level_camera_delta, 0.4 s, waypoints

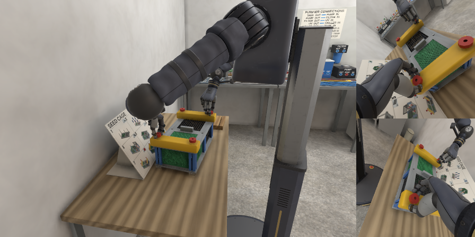R 169 467 1163, 0 100 1, -55 1 -84, 31, tips 15 23 124, 24 72 125, 6 66 123, -10 42 57, -22 42 51. L -111 467 905, 0 100 0, -46 0 -89, 23, tips 16 -27 124, 24 -64 125, 6 -65 125, -10 -40 64, -21 -39 58. Base. Camera 647, -1 40 92, 100 3 0

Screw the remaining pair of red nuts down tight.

R499499498500542501485t504535487i498485496m500491496r499501500l500500500 L500501500500543500484t503464485i497518493m499517492r500500495l500500497 B500500500
